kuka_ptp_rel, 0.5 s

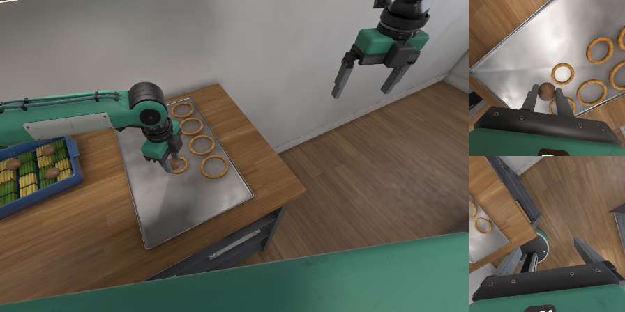R joints -21 131 24 114 125 -73 35, 489 -353 296, 0 0 -100, 0 -100 0, 110. L joints 86 37 -95 115 84 -84 144, 500 117 90, 0 0 -100, 91 -41 0, 35. Torso joints 660. Base. Camera 129 -13 583, 60 -8 -80, -14 -99 0

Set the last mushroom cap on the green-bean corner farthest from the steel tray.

R: PTP_REL {A1 0.17, A2 -0.02, A3 0.06, A4 -0.19, A5 0.19, A6 -0.30, A7 -0.18}
L: PTP_REL {A1 1.69, A2 16.32, A3 -0.88, A4 2.95, A5 1.16, A6 1.01, A7 -13.51}
L: GRIP(31.2)
SET_torso({t1 -2.5})
